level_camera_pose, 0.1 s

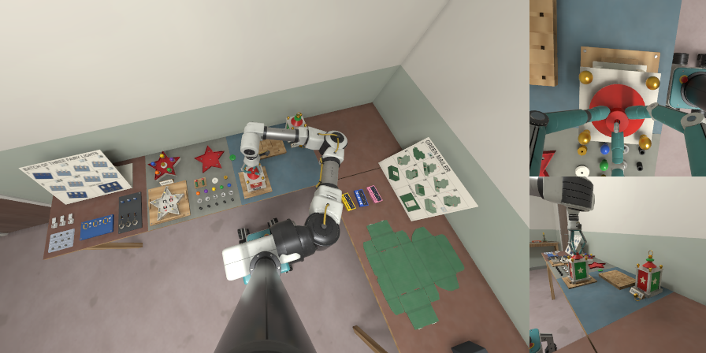R -67 939 394, -1 100 1, -18 0 -98, 22, tips 0 -17 199, 14 8 199, -16 9 199. Base. Camera 1139, 0 93 36, 100 0 0
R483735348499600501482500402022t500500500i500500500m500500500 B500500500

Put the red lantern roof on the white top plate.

R483735349499600501482500402004t500505499i494497498m507496498
